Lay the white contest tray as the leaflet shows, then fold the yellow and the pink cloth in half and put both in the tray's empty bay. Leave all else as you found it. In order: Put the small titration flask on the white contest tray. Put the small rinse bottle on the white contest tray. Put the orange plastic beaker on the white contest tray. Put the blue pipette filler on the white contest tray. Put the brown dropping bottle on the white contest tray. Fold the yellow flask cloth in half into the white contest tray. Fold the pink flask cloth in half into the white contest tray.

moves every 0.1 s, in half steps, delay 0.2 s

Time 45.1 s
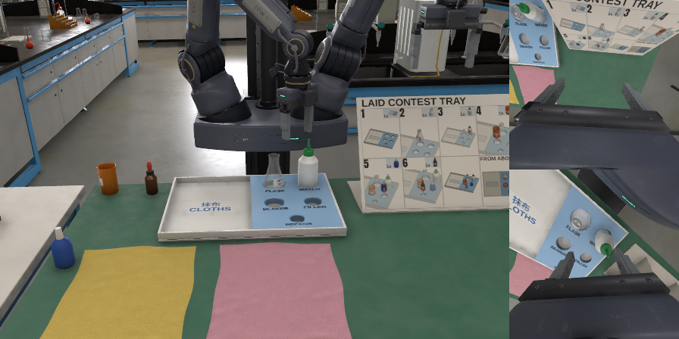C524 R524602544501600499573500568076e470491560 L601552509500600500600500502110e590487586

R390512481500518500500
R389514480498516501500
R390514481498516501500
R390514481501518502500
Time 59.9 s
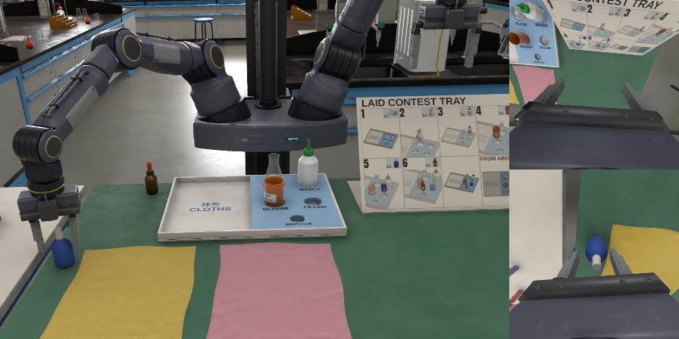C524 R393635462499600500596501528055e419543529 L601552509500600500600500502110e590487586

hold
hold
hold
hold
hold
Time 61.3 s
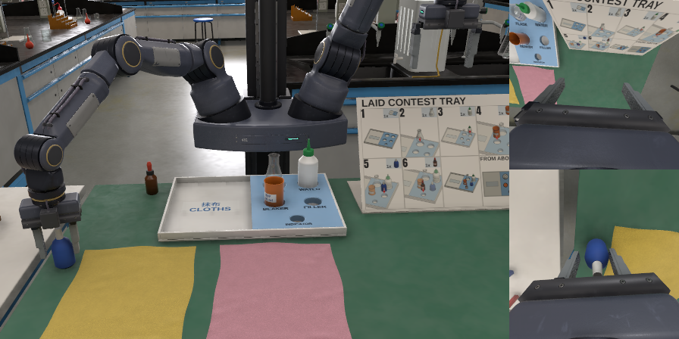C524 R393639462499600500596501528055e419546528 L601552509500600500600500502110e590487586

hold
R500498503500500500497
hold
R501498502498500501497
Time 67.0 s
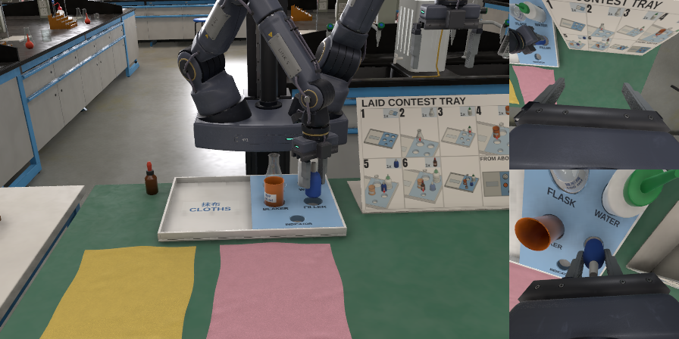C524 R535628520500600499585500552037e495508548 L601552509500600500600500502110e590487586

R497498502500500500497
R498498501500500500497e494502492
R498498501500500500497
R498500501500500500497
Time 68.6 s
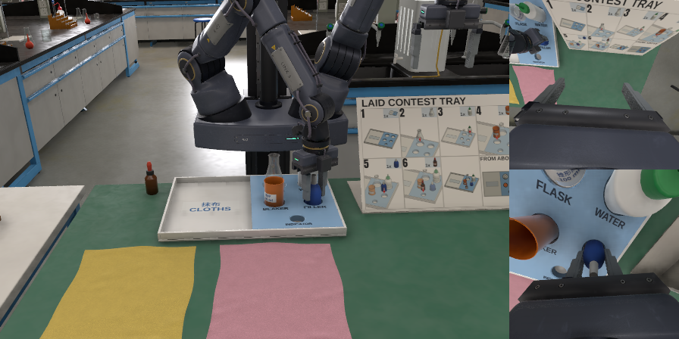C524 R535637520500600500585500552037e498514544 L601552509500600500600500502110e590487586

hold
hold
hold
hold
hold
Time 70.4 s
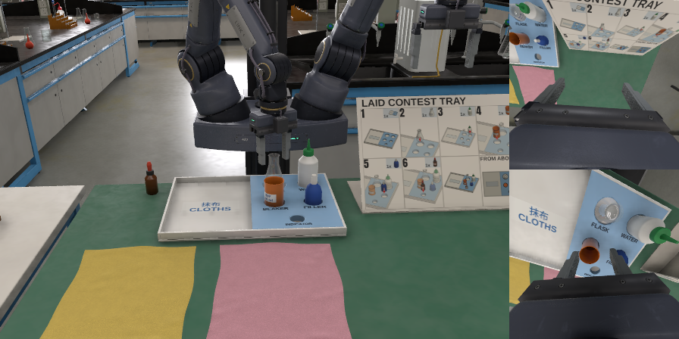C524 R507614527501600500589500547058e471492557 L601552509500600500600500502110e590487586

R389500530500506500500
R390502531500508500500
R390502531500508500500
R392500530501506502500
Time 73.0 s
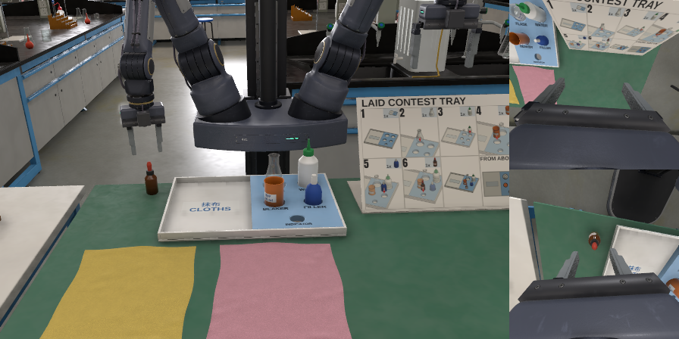C524 R424615548500600500596500528058e429487584 L601552509500600500600500502110e590487586

R503544500
R501544502
R501546502498500501497
R501546502
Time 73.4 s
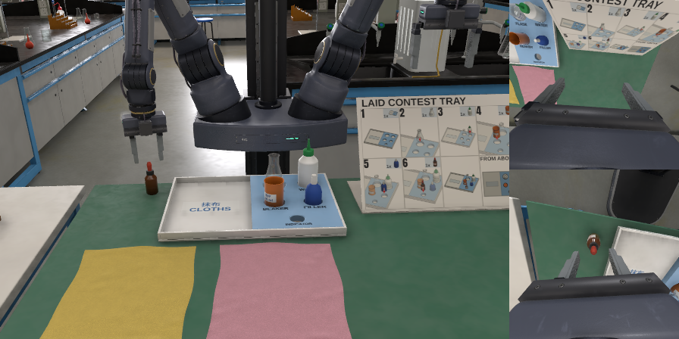C524 R425623548500600500596500528055e428489575 L601552509500600500600500502110e590487586

R500546503500500500497
R498544501
R500540500499500498497
R500530500
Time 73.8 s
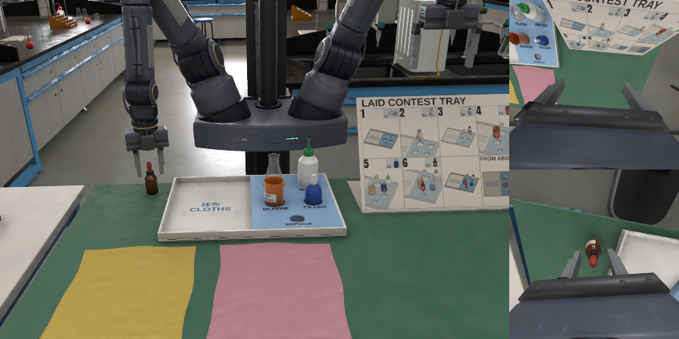C524 R425633548500600500596500528049e427496562 L601552509500600500600500502110e590487586

R500518503
hold
hold
hold
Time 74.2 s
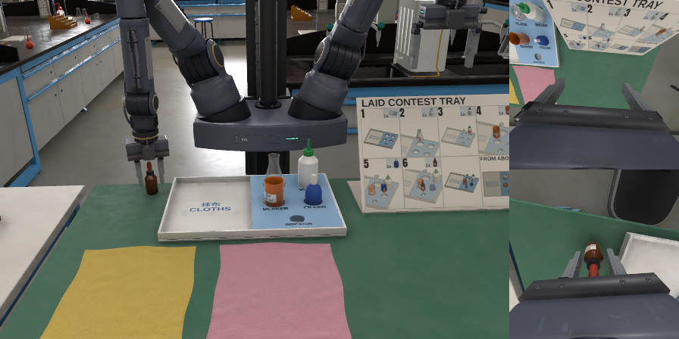C524 R425639548501600500596500528046e425502554 L601552509500600500600500502110e590487586

R500498500500500500497
R500498500500500500497
hold
R501500502500500500497
hold
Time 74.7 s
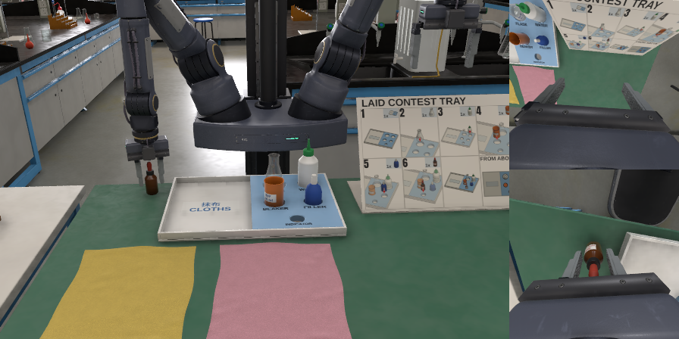C524 R425639548500600500596500528043e425502554 L601552509500600500600500502110e590487586

R500498503500500500497
hold
R500500503500500500497
hold
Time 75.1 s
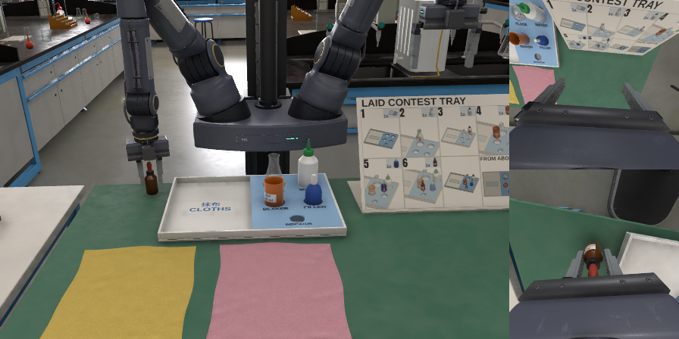C524 R425639548500600500596500528037e425502554 L601552509500600500600500502110e590487586

R500500500500500500497
hold
R501498502498500501497
R501498502498500501497
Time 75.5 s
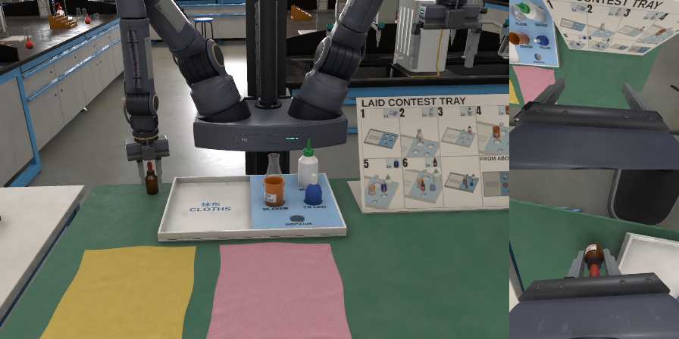C524 R425639548500600500596500528034e425502554 L601552509500600500600500502110e590487586

R500498503500500500497
R498486501500500500497
R500466500500500500497
R514446489500500500497
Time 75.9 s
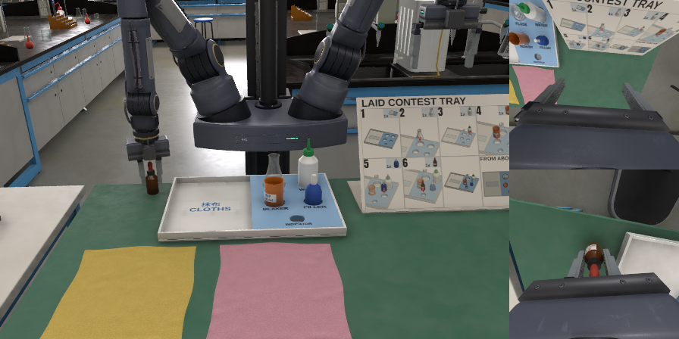C524 R425639548500600500596500528033e425502554 L601552509500600500600500502110e590487586

R536436468500500500497
R555448447500500500497
R570470431500500500497
R577488423500500500497
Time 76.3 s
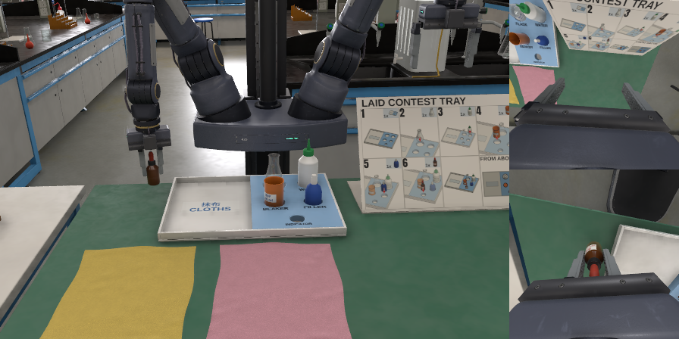C524 R428629545500600500596500528033e430494563 L601552509500600500600500502110e590487586

R577496423500500500497
R580496424500500500497
R580498424500500500497
R582498429499500498497
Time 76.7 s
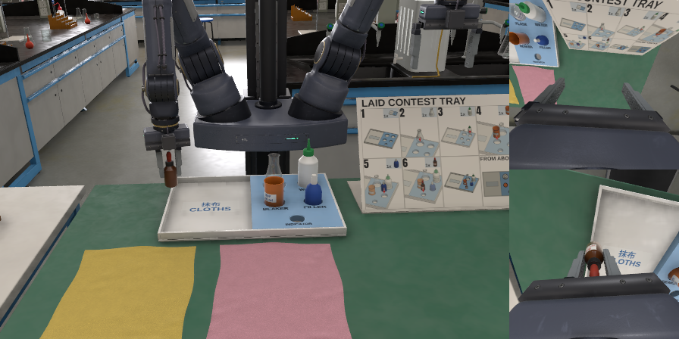C524 R444625529500600500596500528033e441493558 L601552509500600500600500502110e590487586

R587498433499500498497
R593496444499500498497
R600498453500500500497
R600498466500500500497
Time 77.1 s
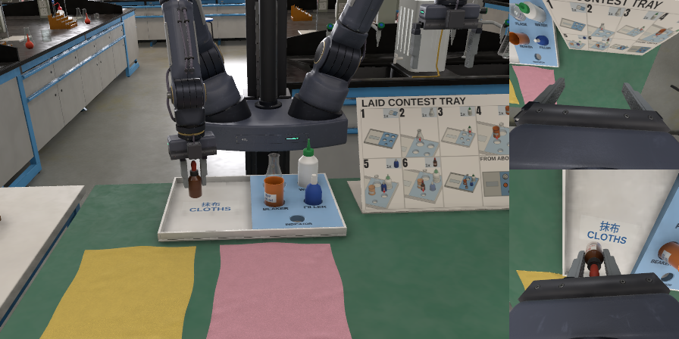C524 R463625513500600500596500528033e453497549 L601552509500600500600500502110e590487586

R606498474
R605496480497500500497
R608496483497500500497
R606498484
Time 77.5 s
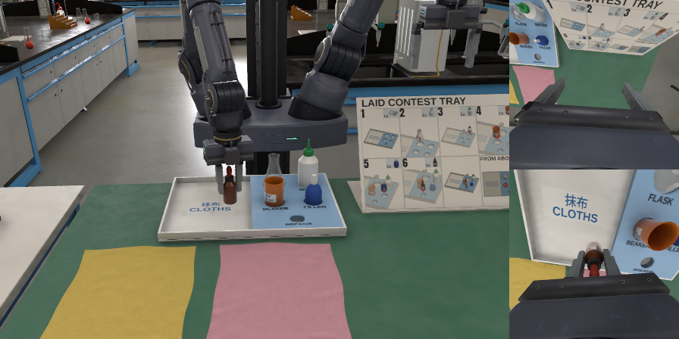C524 R485624505500600501596500528033e467501545 L601552509500600500600500502110e590487586

R605500482500500500497
R595502485500500500497
R577506489500500497497
R554512491499500498497
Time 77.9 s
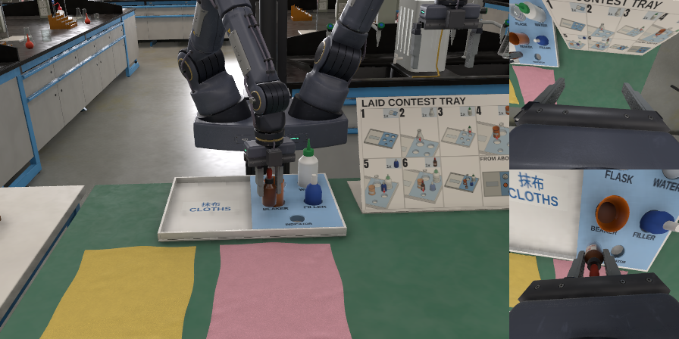C524 R506624501499600500596501528033e482506543 L601552509500600500600500502110e590487586

R529522495500500500497
R516522501500500500497
R503510500499500498497
R498500501499500498497
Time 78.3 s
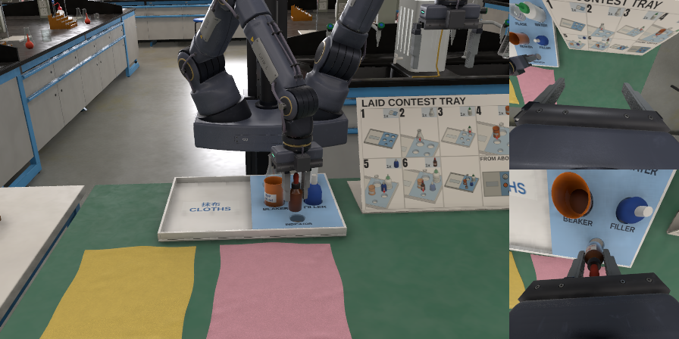C524 R522627499499600500596501528033e490512542 L601552509500600500600500502110e590487586

R497498502499500498497
R498498501500500500497
R498498501500500500497
R498498501500500500497
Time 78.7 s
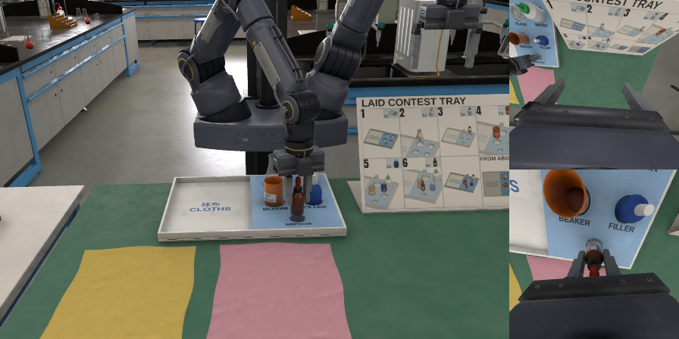C524 R523629498500600500596500528033e491513541 L601552509500600500600500502110e590487586

R497498502500500500497
R497498502500500500497
R495498504500500500497
R497496502500500500497
R497496502500500500497
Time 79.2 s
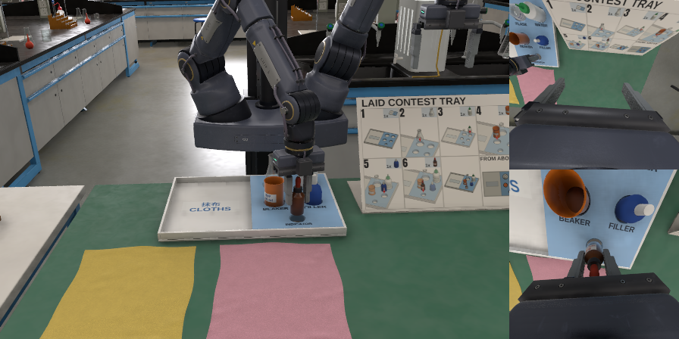C524 R523629498499600500596501528033e491513541 L601552509500600500600500502110e590487586

R498498501500500500497
R498498501500500500497
R498500501499500498497
R499508498499500498497
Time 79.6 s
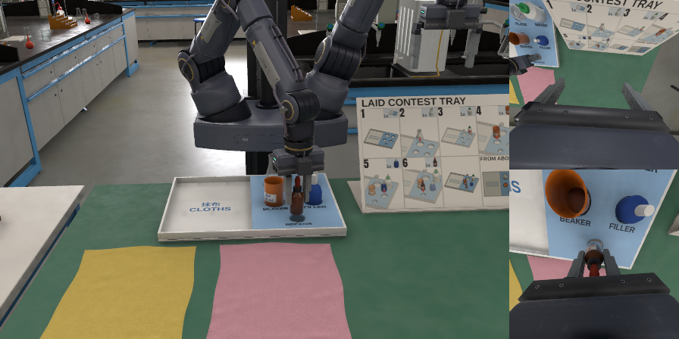C524 R523629498499600500596501528033e491513541 L601552509500600500600500502110e590487586

R499514498499500498497
R500518500499500498497
R498518501500500500497
R498518501500500500497
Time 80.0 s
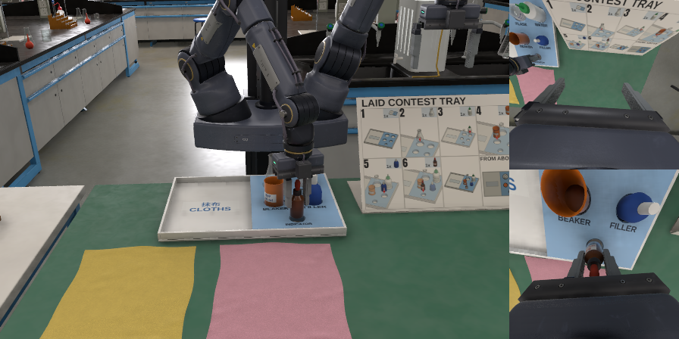C524 R523631498500600500596500528033e491514540 L601552509500600500600500502110e590487586

R498516501500500500497
R498516501
R498514501
R498508501
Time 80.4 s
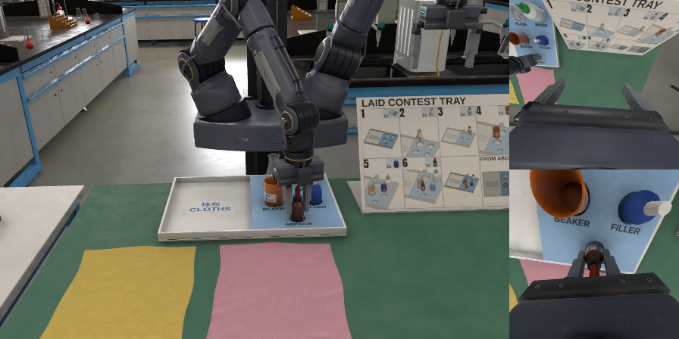C524 R523635498500600500596500528033e492516539 L601552509500600500600500502110e590487586

hold
hold
R498500501499500498519
hold
hold
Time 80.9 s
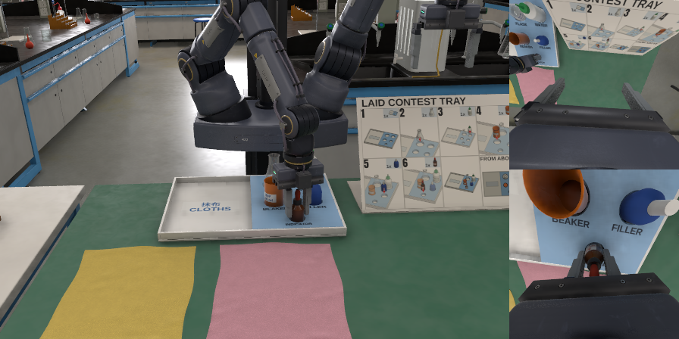C524 R523637498500600500596500528033e493518538 L601552509500600500600500502110e590487586

hold
hold
hold
R497486502 L489504499500502500460
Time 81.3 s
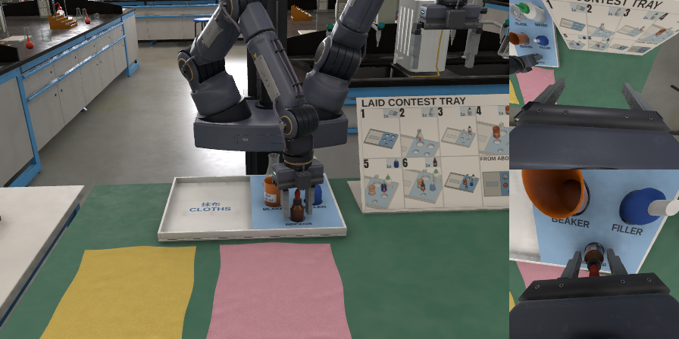C524 R523637498501600500596500528052e492518538 L601552509500600500600500502110e590487586

R497464502 L476516488497506500460
R494438499500502500500 L459532479497510500460
R488416497500506500500 L441544469496516501500
R471414489500514500497 L430554461494518499460
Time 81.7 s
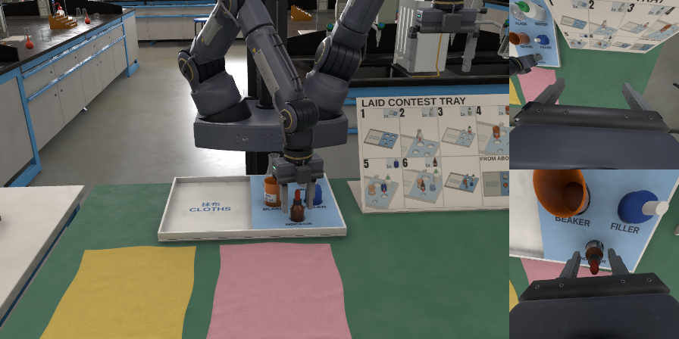C524 R523632498501600499596500528052e492515539 L598555507500600499600500499105e590487585

R452436477501526502500 L428556459494518499460
R437462467501534502500 L424560457494520502468
R433488466500538500497 L424560457494520502500
R434506467500538500500 L427558460493520500500
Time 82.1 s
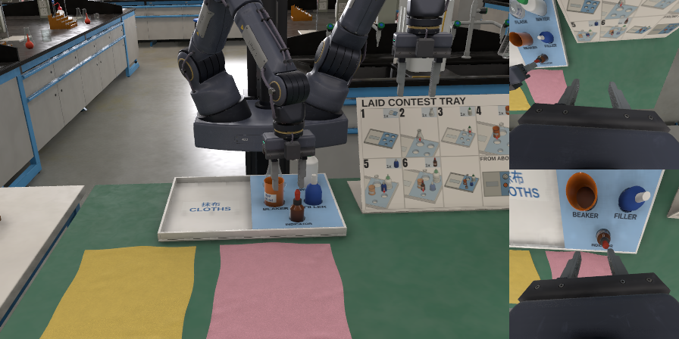C524 R515616494500600500599500514049e485506544 L584567498499600496599500486048e588488578

R434512467500538500497e487512483 L426560459493520500500
R434514467500536500500 L424558457494520502500
R436514466500536500497 L427556458494518502500
R434514467500536500500 L426558459494520502500
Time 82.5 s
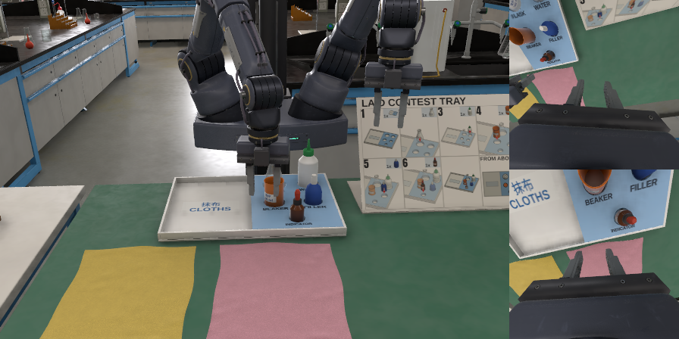C524 R501618486500600500599500485044e480507542 L568581488498600492596500471037e585492566

R436514469500536500497 L426558459494520502500
R437514467498536501500 L427558460494518502500
R440514468497534500500 L427558460495518504500
R448512475500528500500 L426560459495520504500
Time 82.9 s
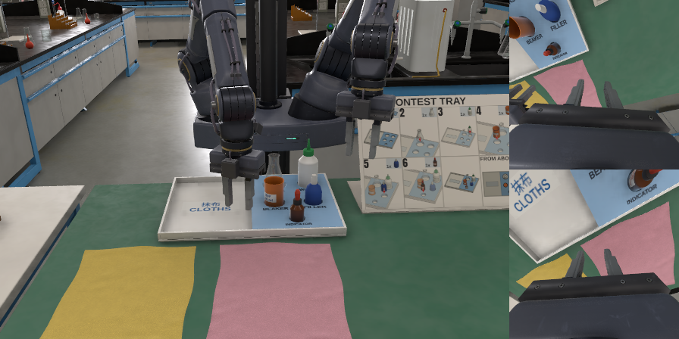C524 R487621478500600500591500459038e476510537 L552594479495599489590500457037e580499553

R464506482500522500500 L427558458494520502500
R477504490500514500500 L426558459492520503500
L428558459494518505500
L428558459495518504500
